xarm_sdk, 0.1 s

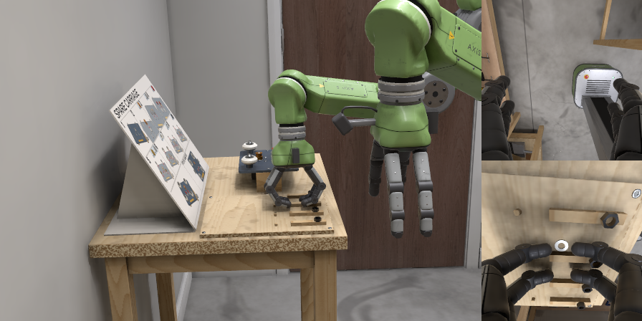R 496 -95 830, -1 17 -98, -100 -6 0, 21, tips 18 -18 130, 18 19 130, -18 18 130, -18 -18 131. L 385 364 1009, 0 0 -100, 0 -100 0, 126, tips 18 74 147, 18 -74 147, -18 -74 147, -18 74 147. Base. Camera 584 1164 1336, 2 -95 -30, -100 -1 -5
right.set_servo_cartesian([496.1, -95.0, 829.8, -179.9, 10.0, -86.3])
right.set_gripper_position(142)
right.move_thumb(18.0, -18.3, 130.1)
right.move_index(18.4, 18.8, 130.0)
right.move_middle(-18.4, 18.2, 130.4)
right.move_ring(-18.4, -18.4, 130.5)
left.set_servo_cartesian([385.4, 364.0, 1009.1, -180.0, 0.1, 0.0])
left.set_gripper_position(850)
left.move_thumb(18.4, 74.0, 146.6)
left.move_index(18.4, -74.1, 146.5)
left.move_middle(-18.4, -74.1, 146.5)
left.move_ring(-18.4, 74.1, 146.5)
base.move(0.0, 0.0, 0.0)

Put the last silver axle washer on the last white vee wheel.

right.set_servo_cartesian([495.8, -95.4, 827.3, -180.0, 10.0, -86.4])
right.set_gripper_position(118)
right.move_thumb(18.0, -15.3, 130.1)
right.move_index(18.4, 15.7, 130.0)
right.move_middle(-18.4, 14.2, 130.4)
right.move_ring(-18.4, -14.4, 130.5)
left.set_servo_cartesian([385.3, 364.0, 1009.0, -179.9, 0.0, 0.0])
base.move(0.1, 0.0, 0.0)
